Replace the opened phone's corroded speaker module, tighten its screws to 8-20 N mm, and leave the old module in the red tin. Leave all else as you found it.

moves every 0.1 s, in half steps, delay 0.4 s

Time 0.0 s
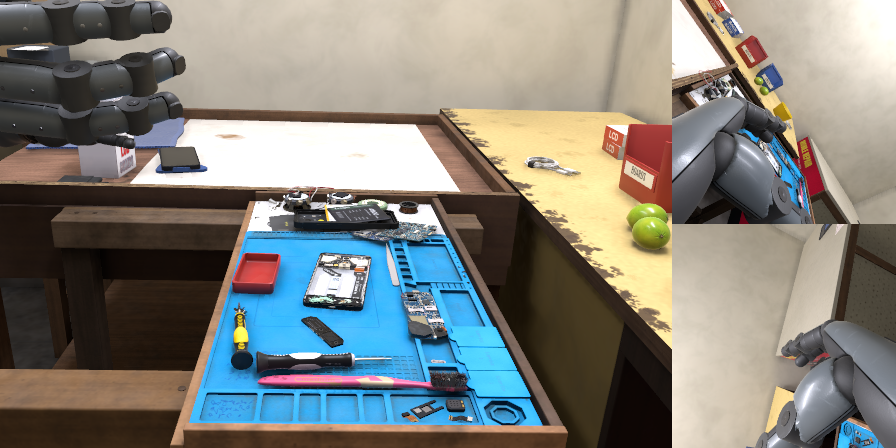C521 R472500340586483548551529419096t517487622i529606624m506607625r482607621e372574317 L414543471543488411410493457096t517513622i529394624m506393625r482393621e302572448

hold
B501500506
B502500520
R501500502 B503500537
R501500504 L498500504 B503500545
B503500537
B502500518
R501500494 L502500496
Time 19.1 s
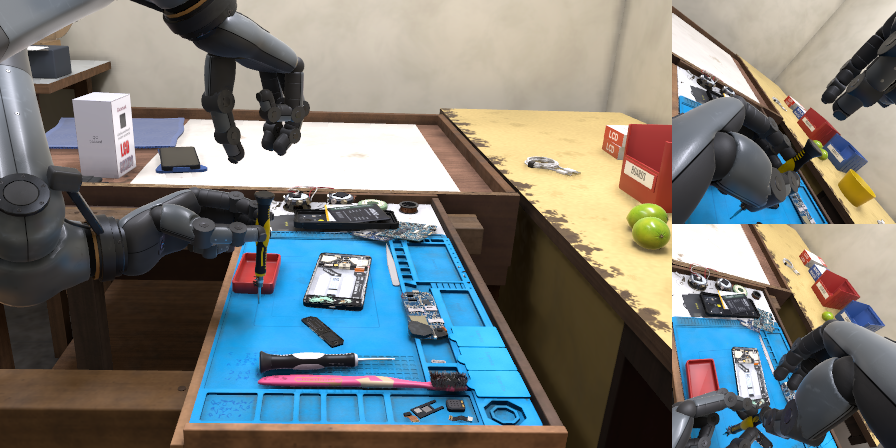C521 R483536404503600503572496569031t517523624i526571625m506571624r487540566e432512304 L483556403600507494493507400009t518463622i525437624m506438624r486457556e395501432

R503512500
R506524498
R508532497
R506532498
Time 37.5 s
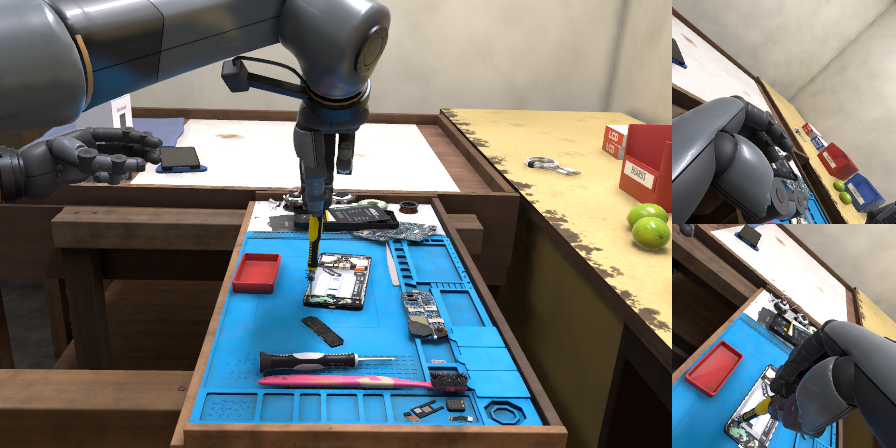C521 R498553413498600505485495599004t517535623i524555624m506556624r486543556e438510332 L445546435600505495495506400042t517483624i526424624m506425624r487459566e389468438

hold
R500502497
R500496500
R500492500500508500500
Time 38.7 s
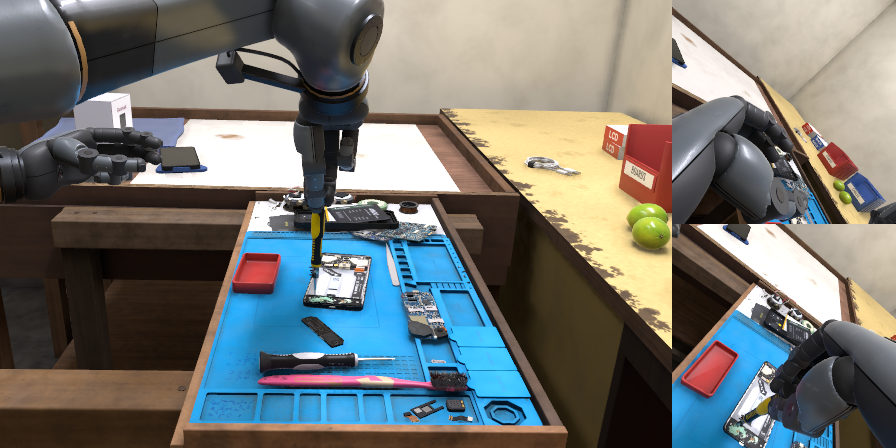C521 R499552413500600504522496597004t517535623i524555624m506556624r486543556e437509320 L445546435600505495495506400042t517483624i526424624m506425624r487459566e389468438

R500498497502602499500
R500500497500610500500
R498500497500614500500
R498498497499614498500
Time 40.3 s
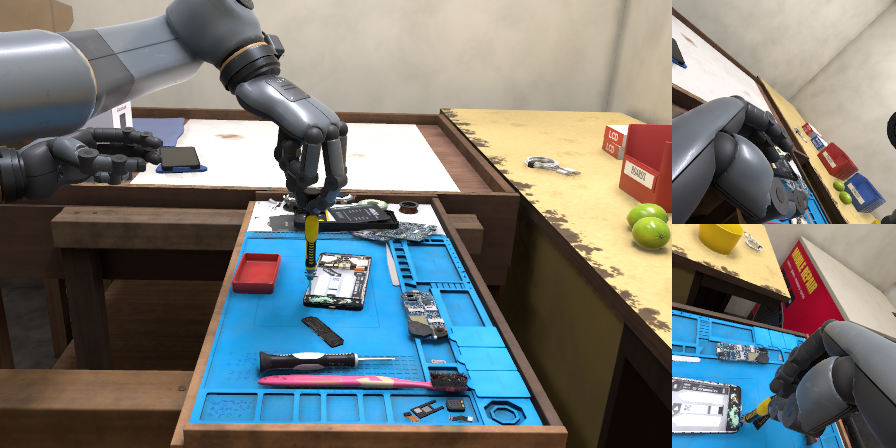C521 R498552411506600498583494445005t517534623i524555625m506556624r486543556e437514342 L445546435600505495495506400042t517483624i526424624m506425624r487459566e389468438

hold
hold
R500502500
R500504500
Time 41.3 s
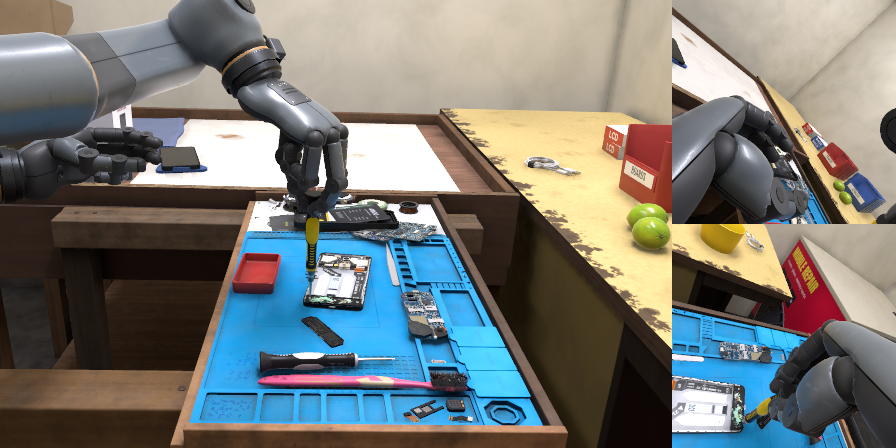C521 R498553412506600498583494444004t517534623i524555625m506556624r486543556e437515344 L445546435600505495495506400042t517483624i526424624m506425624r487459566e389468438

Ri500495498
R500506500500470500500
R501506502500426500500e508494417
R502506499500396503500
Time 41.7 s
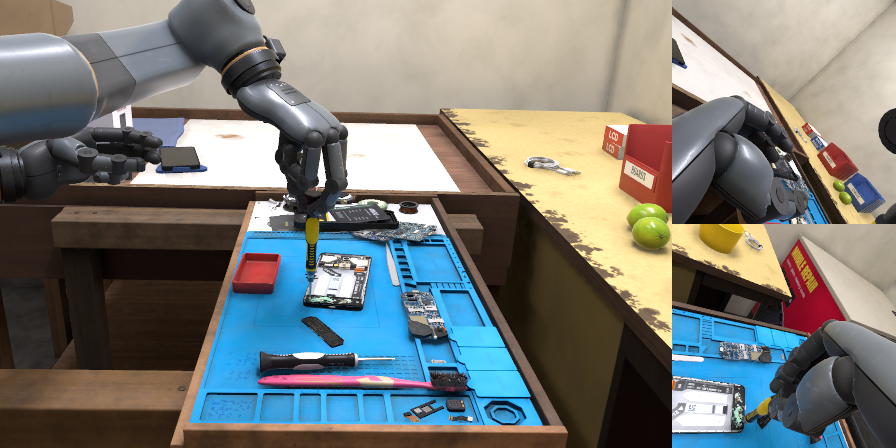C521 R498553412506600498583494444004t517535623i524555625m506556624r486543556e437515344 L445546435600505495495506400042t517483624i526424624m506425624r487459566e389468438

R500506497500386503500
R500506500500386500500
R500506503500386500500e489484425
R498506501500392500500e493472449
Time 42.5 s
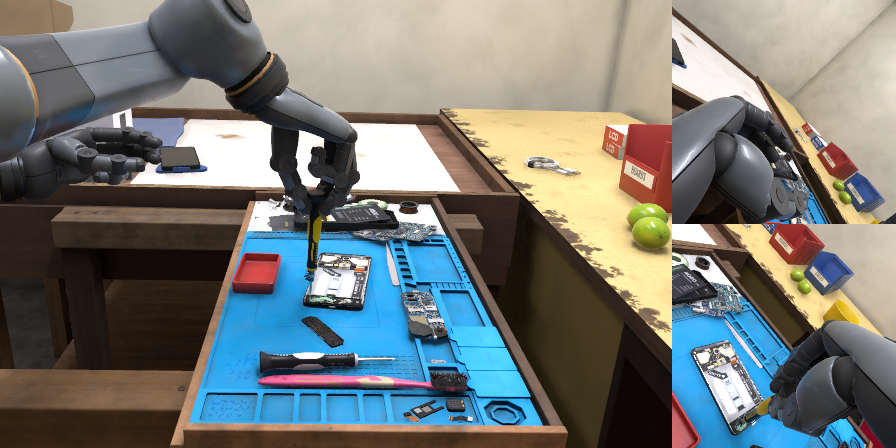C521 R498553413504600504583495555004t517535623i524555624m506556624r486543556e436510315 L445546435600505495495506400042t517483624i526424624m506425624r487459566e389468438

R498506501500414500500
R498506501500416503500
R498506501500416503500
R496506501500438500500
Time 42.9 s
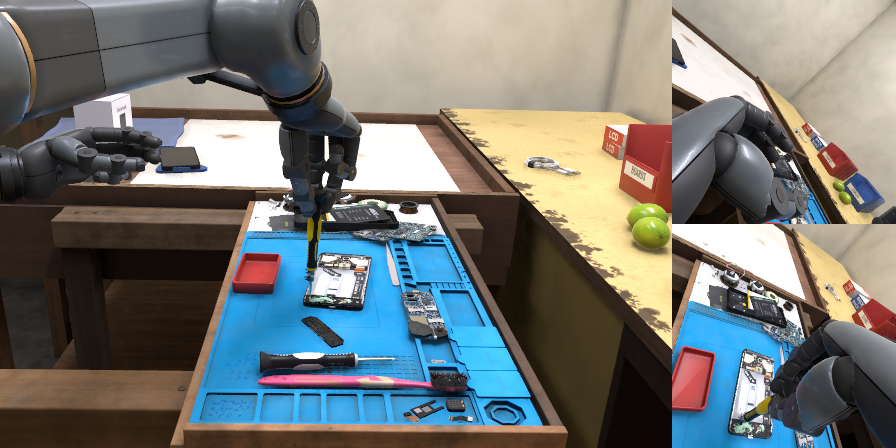C521 R498553413500600505532495595004t517535623i524555624m506556624r486543556e437509319 L445546435600505495495506400042t517483624i526424624m506425624r487459566e389468438

R496504501500470500500
hold
hold
R500504497
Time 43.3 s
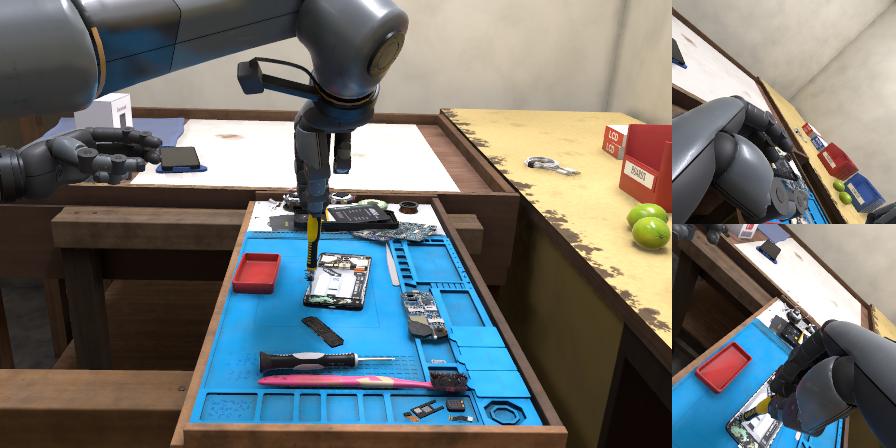C521 R498553413497600505473494596004t517535623i524555624m506556624r486543556e438508337 L445546435600505495495506400042t517483624i526424624m506425624r487459566e389468438

R500498500
R500492500500506500500
R503492500500534500500t500508497i500496499m500495497e502500445
R503496498500564500500t500506498i500497499m500495498
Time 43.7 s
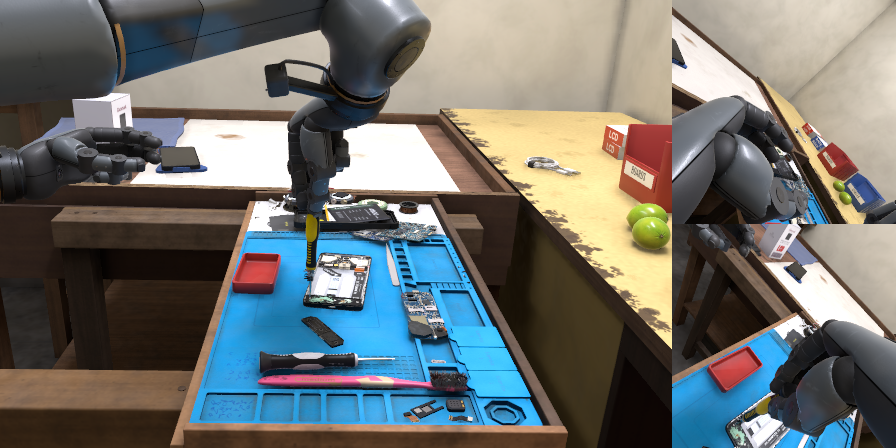C521 R497553413497600505466494594004t517535623i524555624m506556624r486543556e438507339 L445546435600505495495506400042t517483624i526424624m506425624r487459566e389468438

R500500497500580500500t500508498
R499498498500586500500t501510497i500496498m500494497
R500500500501586502500t501511497
R500500500503586500500i500495499
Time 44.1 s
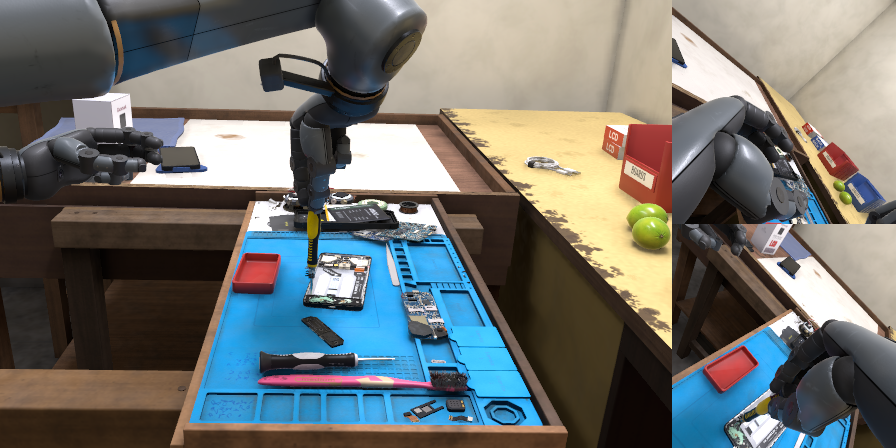C521 R498552413498600504483495598004t517535623i524555625m506556624r486543556e438508328 L445546435600505495495506400042t517483624i526424624m506425624r487459566e389468438

R500500500502590499500e492504473
R499500498502594499500
R500500500502602499500
R500500500502610499500
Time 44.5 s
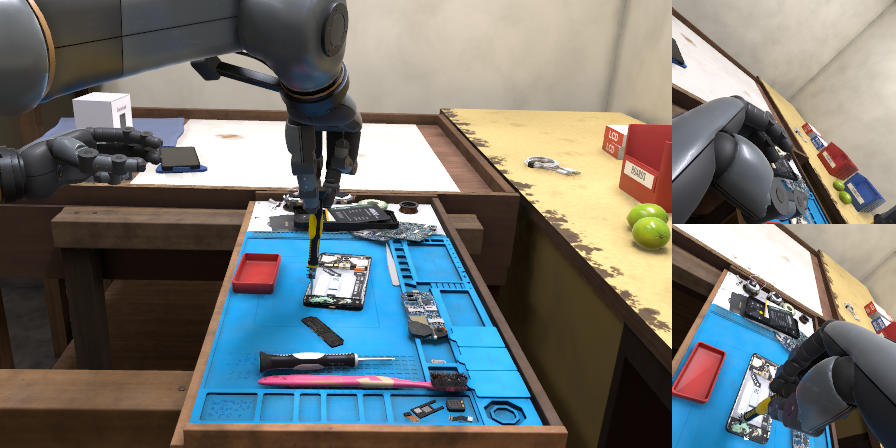C521 R499552412500600505544496590004t517535623i524555624m506556624r486543556e436506314 L445546435600505495495506400042t517483624i526424624m506425624r487459566e389468438

R500498500500614500500
R499498498500614500500e510508597
R497498500499614498500
R496498501497602500500
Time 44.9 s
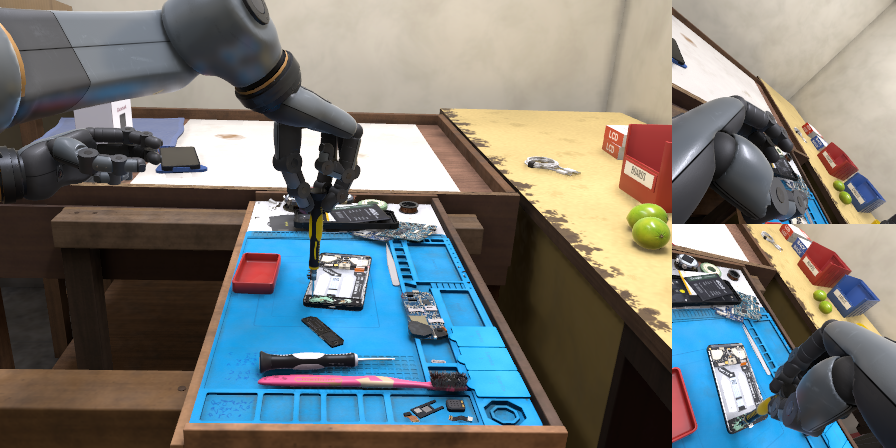C521 R498552412504600504592495539004t517535623i524555625m506556624r486543556e437509318 L445546435600505495495506400042t517483624i526424624m506425624r487459566e388468438

R496500501497558500500
R497500500498520501500
R499500496498504501500
hold
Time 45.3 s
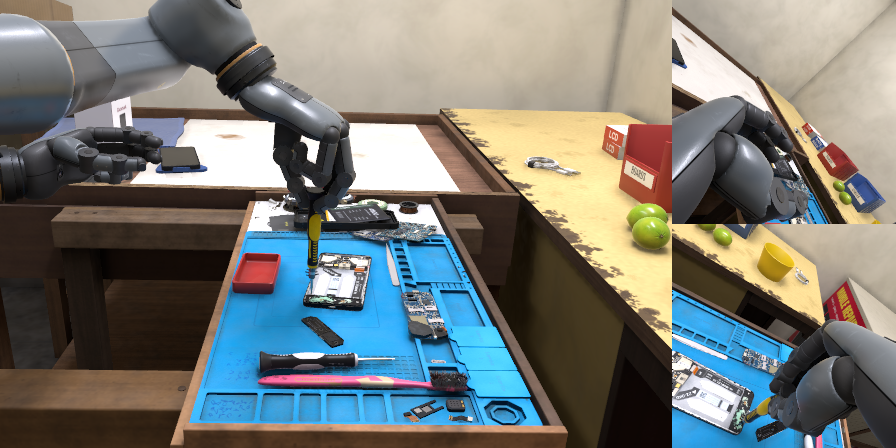C521 R498552412506600500591495459004t517535623i524555625m506556624r486543556e438511340 L445546435600505495495506400042t517483624i526424624m506425624r487459566e389468438

hold
R500502500
R500504497
hold
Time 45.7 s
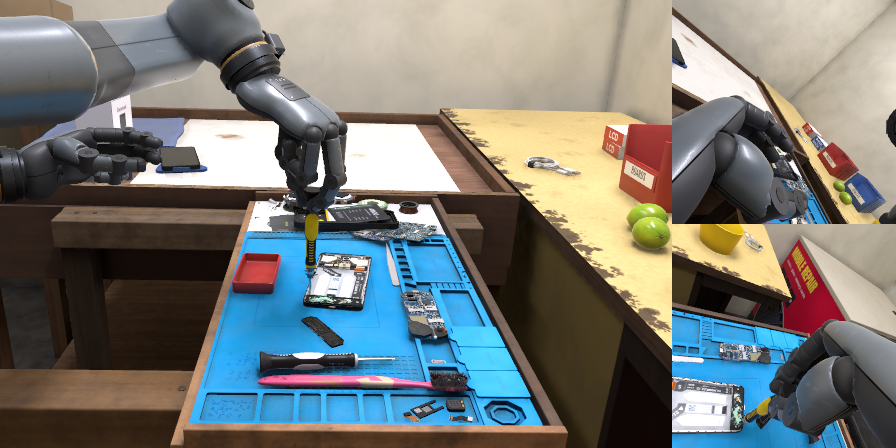C521 R498552411506600499583494444004t517535623i524555625m506556624r486543556e437511343 L445546435600505495495506400042t517483624i526424624m506425624r487459566e389468438

hold
hold
R500500503
R501500504
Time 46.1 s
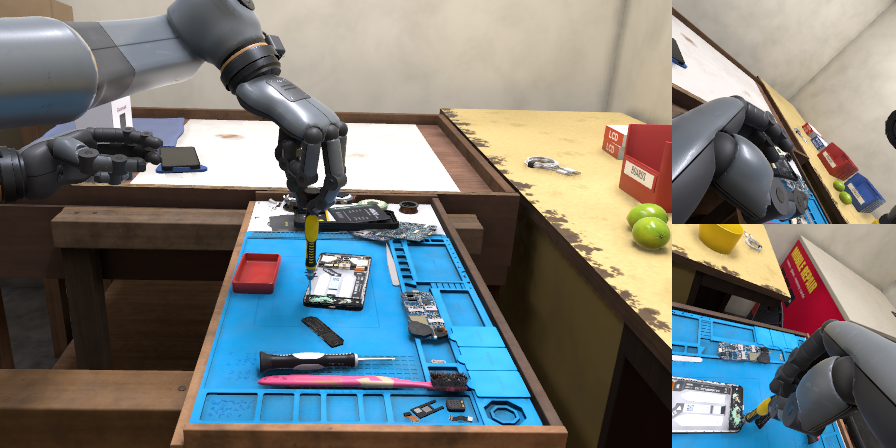C521 R498552411506600498583494444004t517535623i524555625m506556624r486543556e437512343 L445546435600505495495506400042t517483624i526424624m506425624r487459566e389468438

hold
hold
hold
R498500501
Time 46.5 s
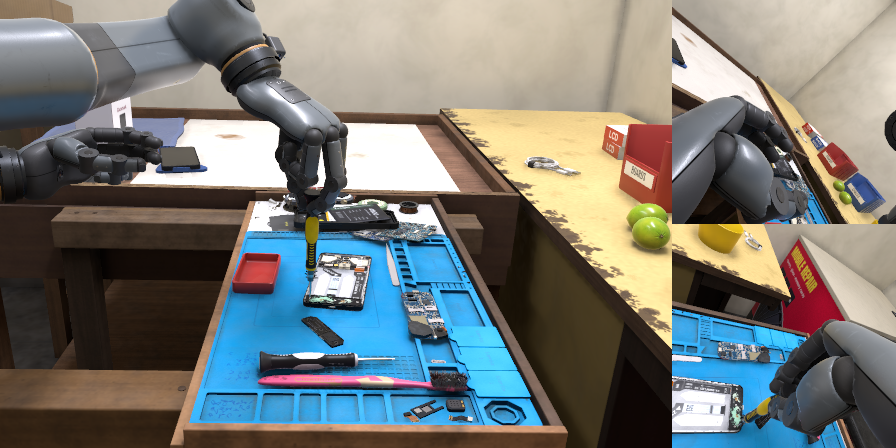C521 R498552411506600498583494444004t517535623i524555625m506556624r486543556e437512343 L445546435600505495495506400042t517483624i526424624m506425624r487459566e389468438

R497500502
hold
hold
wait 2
R500502500
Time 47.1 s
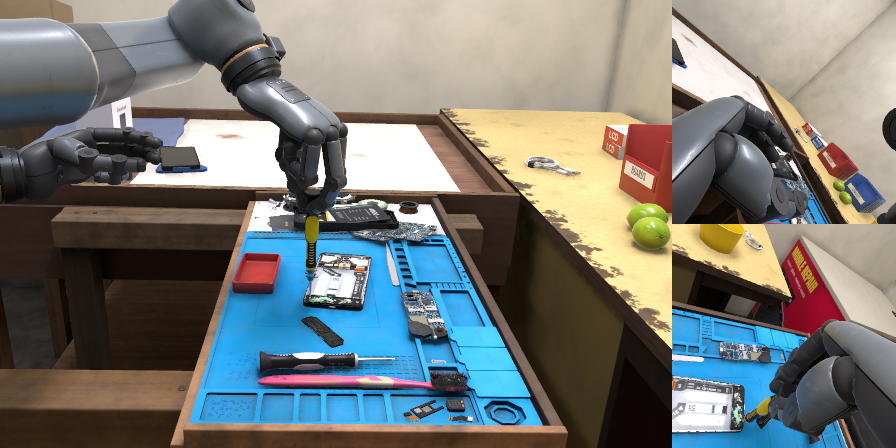C521 R498553412506600498583494444004t517535623i524555625m506556624r486543556e437512343 L445546435600505495495506400042t517483624i526424624m506425624r487459566e389468438

R500506500
R499508498
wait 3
R503506500500454500500e506494447
R503506500501406502500
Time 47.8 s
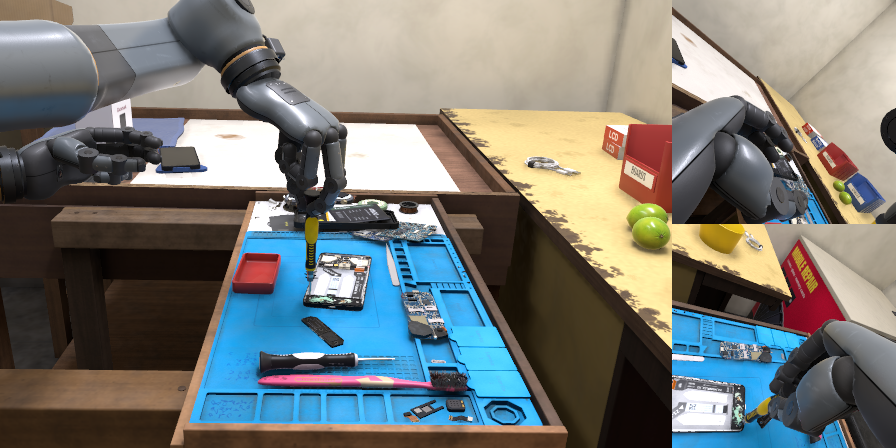C521 R498553412506600498583494444004t517535623i524555625m506556624r486543556e437512343 L445546435600505495495506400042t517483624i526424624m506425624r487459566e389468438

R501506494500388503500
R499506496498386501500e491486392
R500508500500386500500
R500508503501388502500
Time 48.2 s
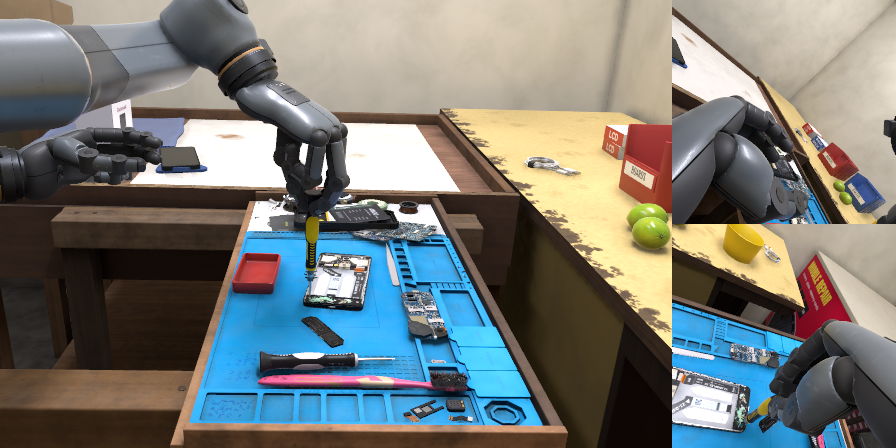C521 R498553413506600500596494474004t517535623i524555625m506556624r486543556e438511333 L445546435600505495495506400042t517483624i526424624m506425624r487459566e389468438

R500506500501398502500e493478462
R500506497500410500500
R502508499500414500500
R502506499501416502500
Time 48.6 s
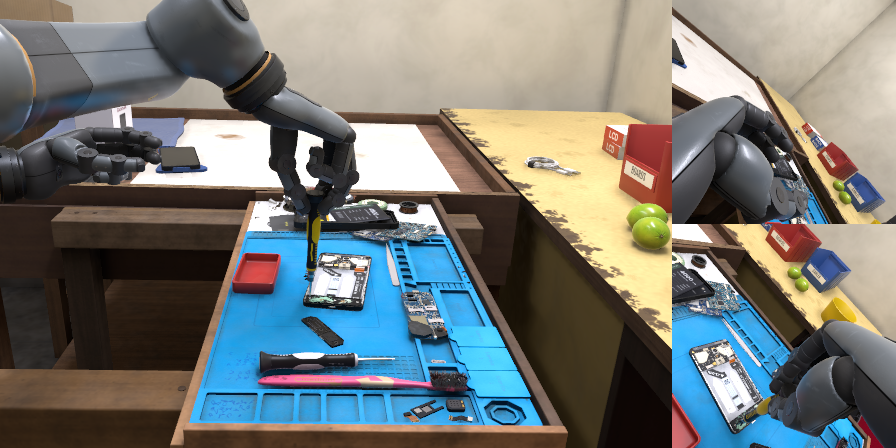C521 R498553412503600504584495554004t517535623i524555625m506556624r486543556e436508315 L445546435600505495495506400042t517483624i526424624m506425624r487459566e389468438

R500506500501416502500
R500506500500416500500
R501506502500416500500
R500506503500420503500
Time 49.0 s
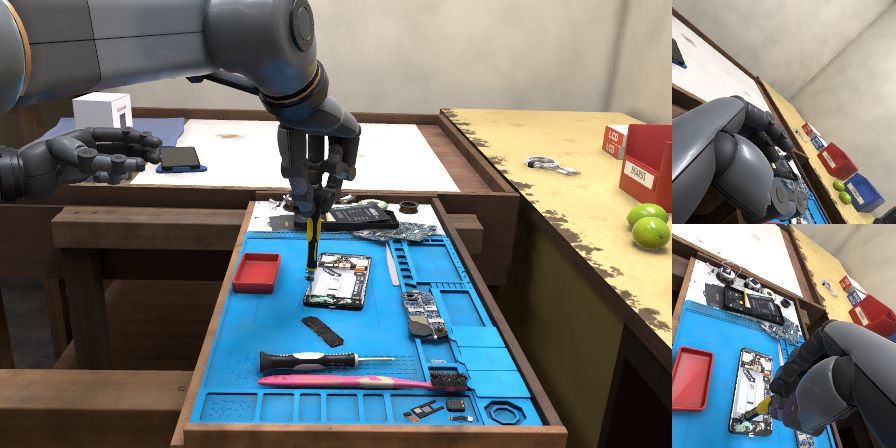C521 R498553412501600505535495594004t517535623i524555625m506556624r486543556e437505316 L445546435600505495495506400042t517483624i526424624m506425624r487459566e389468438

R497504502500444503500
R496504501t501511496m500495498
hold
hold
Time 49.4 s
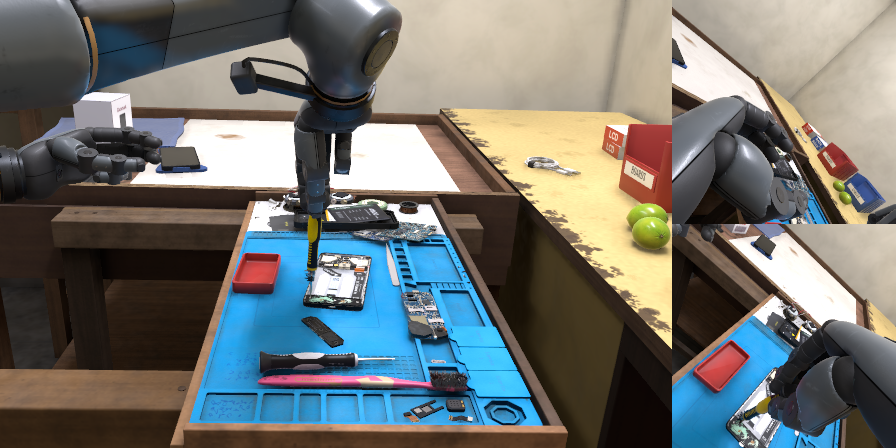C521 R498553412497600505476495597004t517535623i524555625m506556624r486543556e439507334 L445546435600505495495506400042t517483624i526424624m506425624r487459566e389468438

R502506496500500500500
hold
R500500500
R500492500
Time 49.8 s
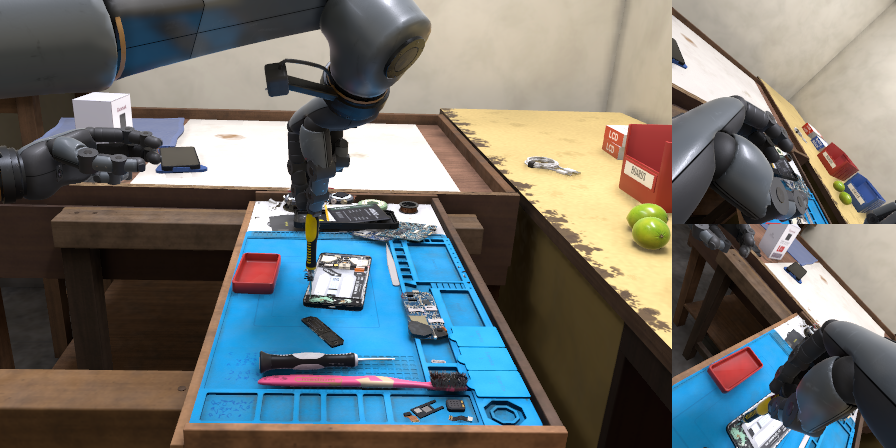C521 R497553412496600505466494594004t517535623i524555625m506556624r486543556e438506339 L445546435600505495495506400042t517483624i526424624m506425624r487459566e389468438

R503490500499522498500
R503492500499554498500t500506498i500496498m500496498e502500419
R502498499500576500500t500508498e496496401
R502500499501584502500t501509497i500495498m500495498
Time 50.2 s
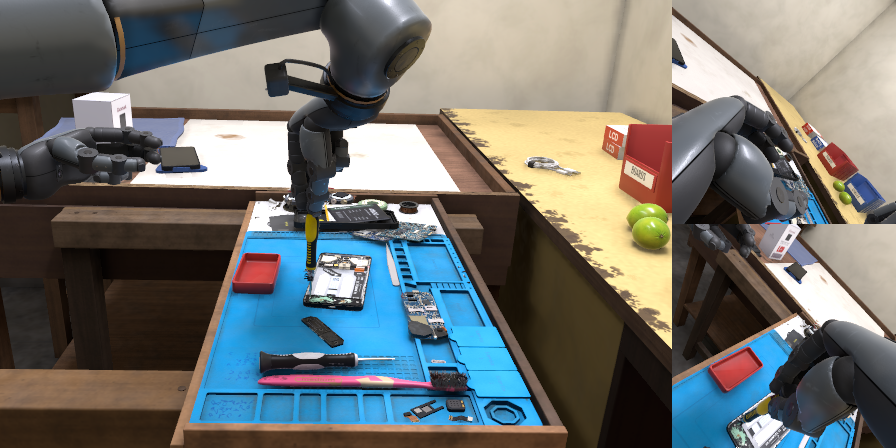C521 R497553412496600505466494594004t517535623i524555625m506556624r486543556e439506338 L445546435600505495495506400042t517483624i526424624m506425624r487459566e389468438

R500500500503584500500t501511497
R500500503502584499500
R498500501502582499500
R498498501503582500500
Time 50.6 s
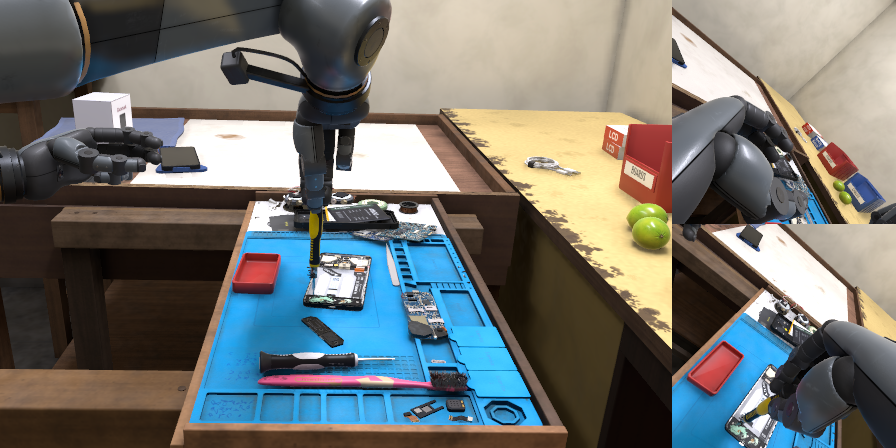C521 R499552412499600504515496599004t516535623i524555624m506556624r486543556e438505321 L445546435600505495495506400042t517483624i526424624m506425624r487459566e389468438

R500500500503590500500
R501500502500602500500
R501498502499610498500
R500498500500614497500
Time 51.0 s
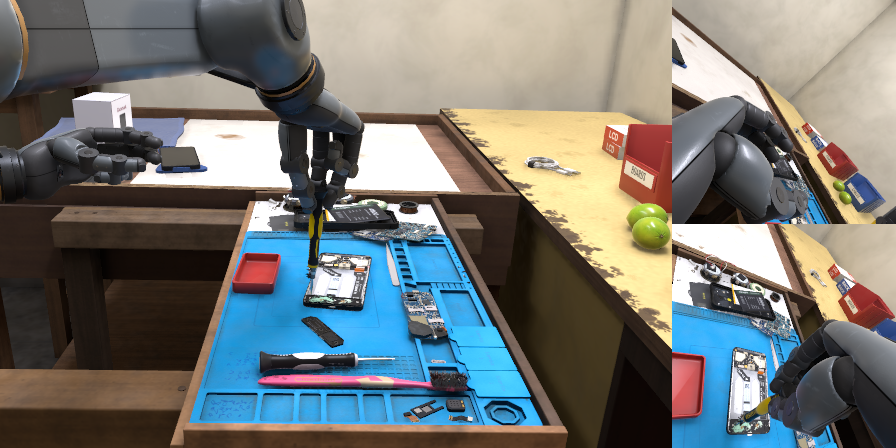C521 R498552412502600505569495572004t516535623i524555625m506556624r486543556e436503313 L445546435600505495495506400042t517483624i526424624m506425624r487459566e389468438

R497500500500614497500e509512602
R497498500500614500500
R496498501498588501500
R496500501498544501500
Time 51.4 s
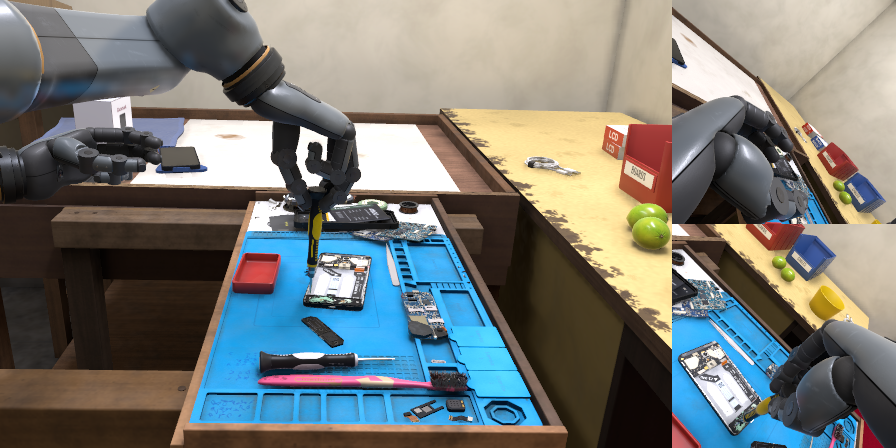C521 R498552412505600502600495502004t516535623i524555625m506556624r486543556e438506325 L445546435600505495495506400042t517483624i526424624m506425624r487459566e389468438

hold
R499498496497502500500t501508497
Rt501506498i500496499m500496498
hold
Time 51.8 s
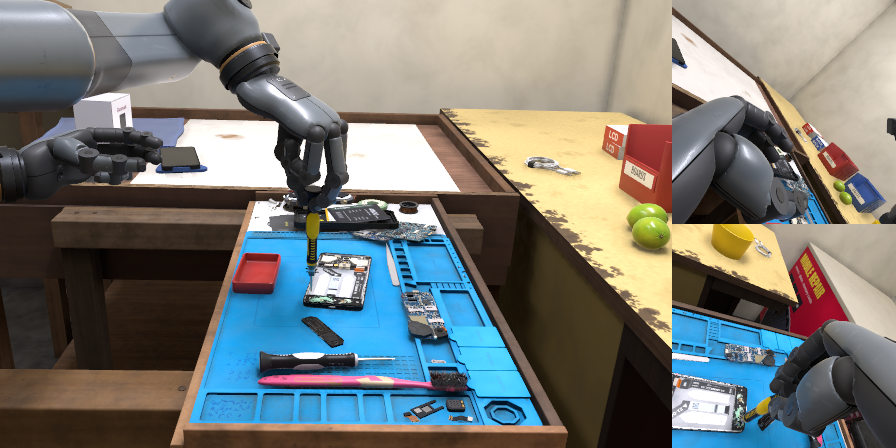C521 R498552413506600499583495445004t516535623i524555625m506556624r486543556e438508342 L445546435600505495495505400042t517483624i526424624m506425624r487459566e389468438

hold
R498502497
R498504494501500502500
hold
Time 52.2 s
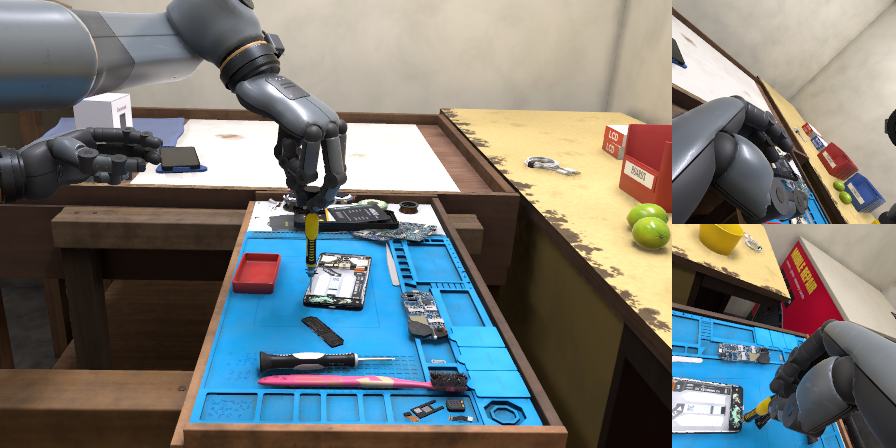C521 R498552412506600498583494444004t517535623i524555625m506556624r486543556e438508343 L445546435600505495495506400042t517483624i526424624m506425624r487459566e389468438

hold
R501500502
R503502500
hold
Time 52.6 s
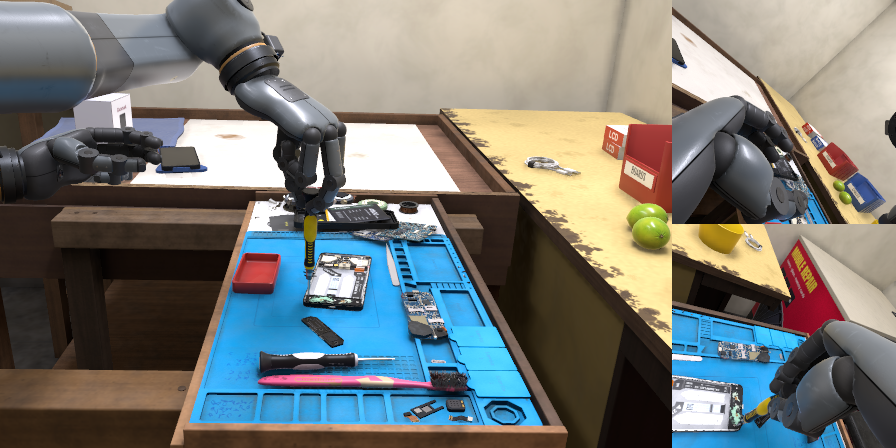C521 R498552411505600498583495444005t517534623i524555625m506556624r486543556e438508342 L445546435600505495495506400042t517483624i526424624m506425624r487459566e389468438

hold
hold
hold
R500502500
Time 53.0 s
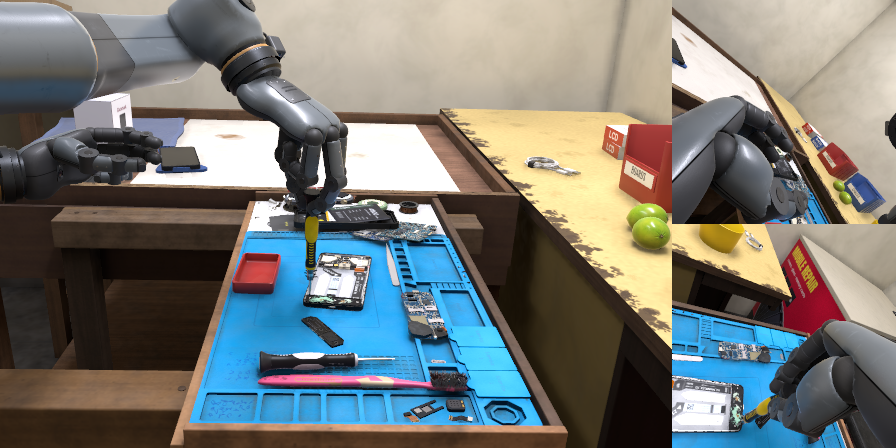C521 R498553411505600498583495444005t517534623i524555625m506556624r486543556e438509342 L445546435600505495495506400042t517483624i526424624m506425624r487459566e389468438

R500504500
R500506500
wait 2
R500506500500454500500t501510497i500495498m500495498e506494449
R501506502500408500500t501511497
R500506497500388500500e499488386
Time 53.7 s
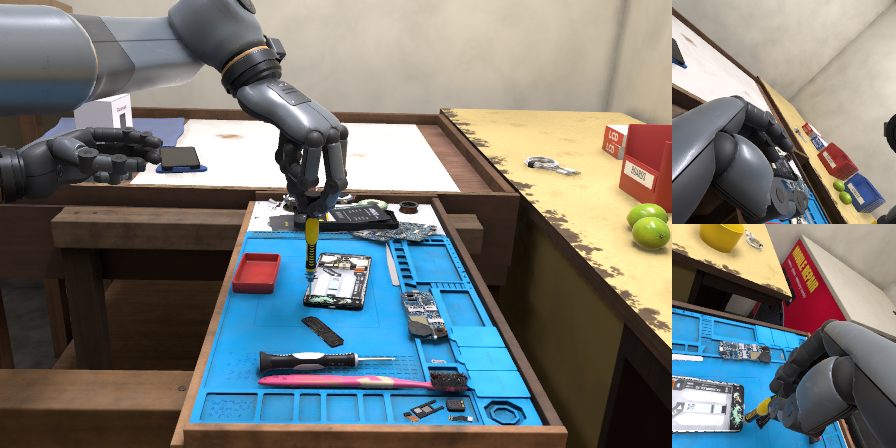C521 R498553411506600498583495444004t517534623i524555625m506556624r486543556e438509342 L445546435600505495495506400042t517483624i526424624m506425624r487459566e389468438

R500506497500386500500i500495498
R500506500498386501500
R499506506500388503500e487478439
R500506503501398502500
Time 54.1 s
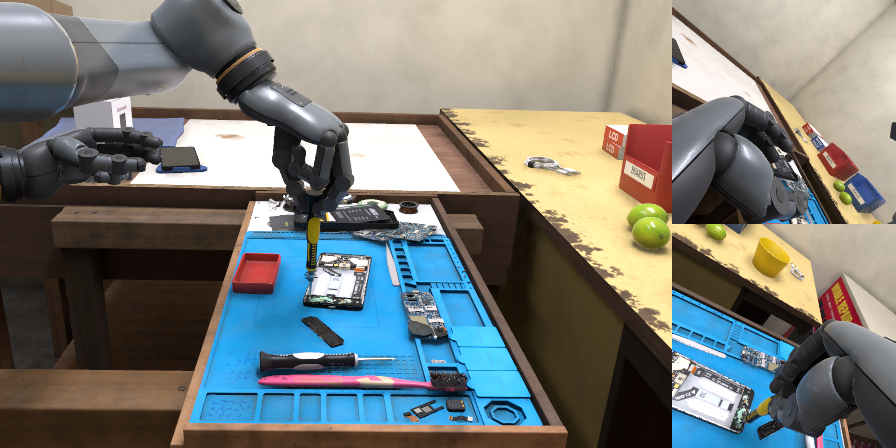C521 R498553412506600501600494494004t517535623i524555625m506556624r486543556e438507327 L445546435600505495495506400042t517483624i526424624m506425624r487459566e389468438

R502506499501410502500e497480487
R502506499501418502500
R501506502501420502500
R500506503500418500500
